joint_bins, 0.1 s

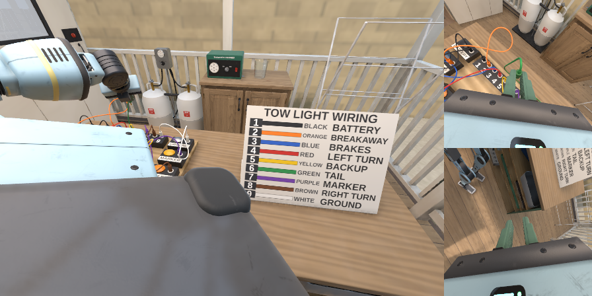R joints 75 75 -25 109 -63 94 74, 421 -347 1111, 10 58 -81, 57 63 52, 21. L joints 91 140 -78 111 60 -60 74, 108 809 1086, 7 73 -68, 100 -8 2, 11. Torso joints 437. Base. Head 63 39. Camera 136 76 1359, 35 69 -63, 89 -45 0

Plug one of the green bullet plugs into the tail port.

128 128 128 128 128 128 128 49 128 128 128 128 128 128 128 0 128 128 128 128 128 128
